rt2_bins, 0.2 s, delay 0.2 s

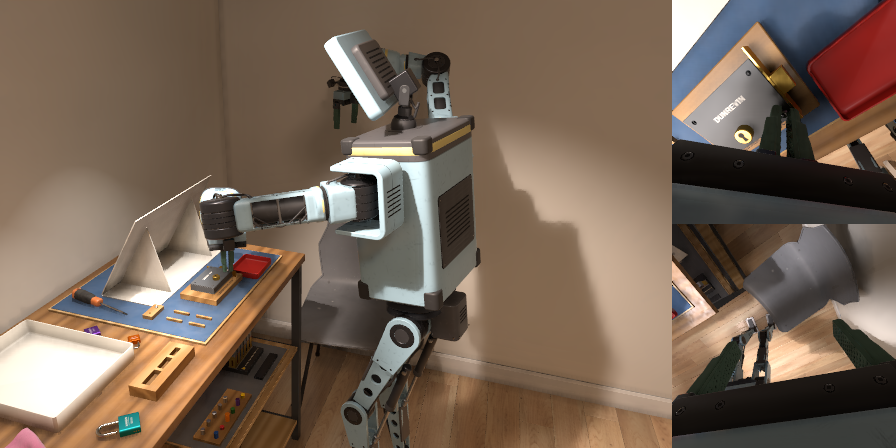R 436 -362 1259, 0 0 -100, 0 -100 0, 110. L 459 265 919, 1 1 -100, -59 -81 -1, 8. Base. Camera -604 1348 1728, 48 -78 -40, -84 -54 3

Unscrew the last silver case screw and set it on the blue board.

0 128 128 128 128 128 128 0 128 128 128 127 127 217 255 128 128 128
